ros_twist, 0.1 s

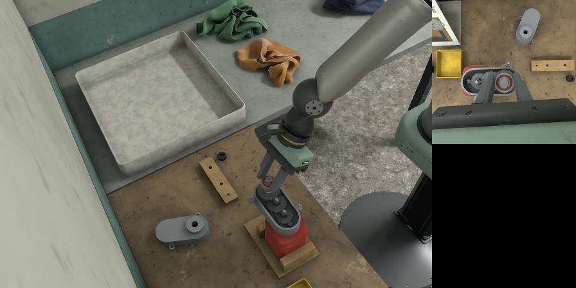R 552 -73 209, 45 3 -89, 6 -100 0, 34. Camera 832 335 987, -23 -57 -79, -87 48 -9

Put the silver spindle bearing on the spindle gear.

twist: {linear: {x: 0.000, y: 0.002, z: -0.032}, angular: {x: 0.00, y: 0.00, z: 0.00}}
gripper: {position: 0.001}
